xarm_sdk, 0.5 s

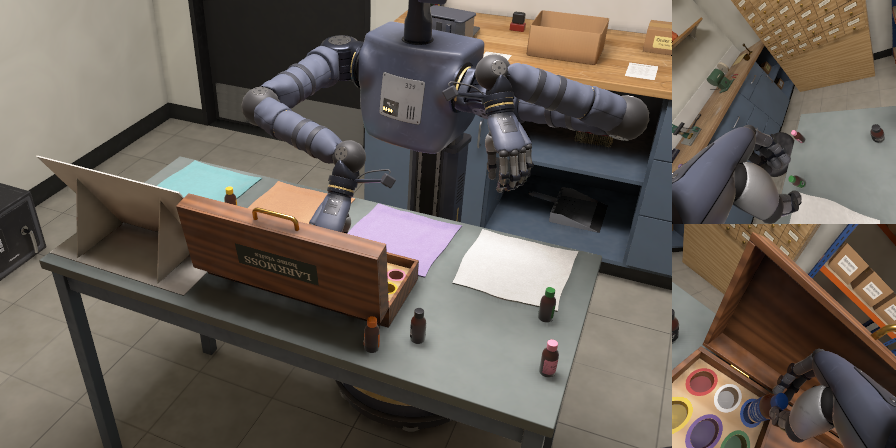R 563 104 934, 0 0 -100, 99 17 0, 12, tips 16 32 124, 23 59 125, 6 59 125, -10 43 56, -22 42 51. L 360 378 1122, 0 0 -100, -65 -76 0, 36, tips 15 -22 125, 21 -73 125, 4 -73 125, -13 -73 122, -28 -74 110. Base. Camera 1613 859 1885, -67 -49 -56, -58 82 -1
right.set_servo_cartesian([562.7, 103.9, 934.5, 179.9, -0.1, 99.8])
right.set_gripper_position(107)
right.move_thumb(15.6, 31.5, 123.7)
right.move_index(23.4, 58.6, 125.2)
right.move_middle(5.7, 58.6, 124.9)
right.move_ring(-10.0, 43.4, 55.8)
right.move_little(-22.0, 41.8, 50.6)
left.set_servo_cartesian([360.1, 378.2, 1122.0, 180.0, -0.1, -40.4])
left.set_gripper_position(319)
left.move_thumb(15.1, -21.5, 124.7)
left.move_index(21.2, -72.5, 125.4)
left.move_middle(4.4, -72.7, 125.5)
left.move_ring(-12.8, -72.6, 121.7)
left.move_little(-27.9, -74.4, 109.6)
base.move(0.0, 0.0, 0.0)

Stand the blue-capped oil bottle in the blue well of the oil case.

right.set_servo_cartesian([562.5, 103.5, 918.5, 179.9, -0.1, 99.8])
right.set_gripper_position(0)
right.move_thumb(17.1, 47.2, 118.4)
right.move_index(21.6, 49.3, 122.0)
right.move_middle(5.5, 52.3, 122.3)
right.move_ring(-10.1, 43.7, 55.6)
right.move_little(-21.6, 41.8, 50.6)
left.set_servo_cartesian([360.1, 378.1, 1122.0, 180.0, -0.1, -40.4])
left.set_gripper_position(322)
left.move_thumb(14.9, -20.8, 124.7)
left.move_middle(4.4, -72.8, 125.5)
left.move_ring(-12.8, -73.2, 121.6)
left.move_little(-27.8, -74.6, 109.6)
